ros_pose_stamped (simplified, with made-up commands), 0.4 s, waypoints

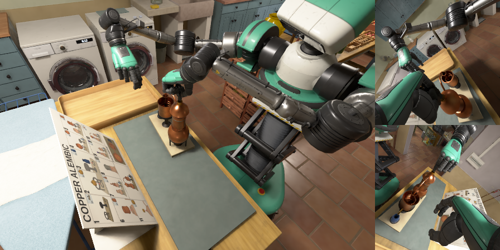R 540 -413 252, -1 2 -100, 17 99 2, 40, tips 15 20 124, 24 74 126, 7 74 125, -10 40 66, -22 39 60. L 479 -213 273, 1 -2 -100, 0 100 -2, 0, tips 21 -44 81, 17 -46 124, 6 -43 75, -10 -40 66, -22 -39 60. Camera 818 181 694, -48 -49 -73, -75 66 5
right_pose: {position: {x: 0.5396, y: -0.4126, z: 0.2517}, orientation: {x: -0.086, y: -0.996, z: -0.009, w: 0.004}}
right_gripper: {position: 0.0398}
right_thumb: {thumb_x: 0.0153, thumb_y: 0.0196, thumb_z: 0.1241}
right_index: {index_x: 0.0241, index_y: 0.0743, index_z: 0.1257}
right_middle: {middle_x: 0.0066, middle_y: 0.0744, middle_z: 0.1251}
right_ring: {ring_x: -0.0100, ring_y: 0.0398, ring_z: 0.0658}
right_little: {little_x: -0.0217, little_y: 0.0390, little_z: 0.0598}
left_pose: {position: {x: 0.4791, y: -0.2133, z: 0.2729}, orientation: {x: 0.002, y: 1.000, z: -0.008, w: 0.005}}
left_gripper: {position: 0.0000}
left_thumb: {thumb_x: 0.0212, thumb_y: -0.0442, thumb_z: 0.0806}
left_index: {index_x: 0.0174, index_y: -0.0463, index_z: 0.1240}
left_middle: {middle_x: 0.0059, middle_y: -0.0433, middle_z: 0.0746}
left_ring: {ring_x: -0.0097, ring_y: -0.0404, ring_z: 0.0661}
left_little: {little_x: -0.0224, little_y: -0.0387, little_z: 0.0600}

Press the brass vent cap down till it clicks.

right_pose: {position: {x: 0.5409, y: -0.4126, z: 0.2509}, orientation: {x: -0.085, y: -0.996, z: -0.009, w: 0.005}}
right_gripper: {position: 0.0402}
right_thumb: {thumb_x: 0.0154, thumb_y: 0.0197, thumb_z: 0.1241}
right_index: {index_x: 0.0241, index_y: 0.0740, index_z: 0.1256}
right_middle: {middle_x: 0.0065, middle_y: 0.0740, middle_z: 0.1250}
right_ring: {ring_x: -0.0100, ring_y: 0.0398, ring_z: 0.0660}
right_little: {little_x: -0.0215, little_y: 0.0390, little_z: 0.0598}
left_pose: {position: {x: 0.4796, y: -0.2114, z: 0.2553}, orientation: {x: 0.002, y: 1.000, z: -0.001, w: 0.002}}
left_gripper: {position: 0.0004}
left_thumb: {thumb_x: 0.0218, thumb_y: -0.0446, thumb_z: 0.0808}
left_index: {index_x: 0.0166, index_y: -0.0501, index_z: 0.1256}
left_middle: {middle_x: 0.0061, middle_y: -0.0431, middle_z: 0.0743}
left_ring: {ring_x: -0.0098, ring_y: -0.0404, ring_z: 0.0660}
left_little: {little_x: -0.0216, little_y: -0.0389, little_z: 0.0606}
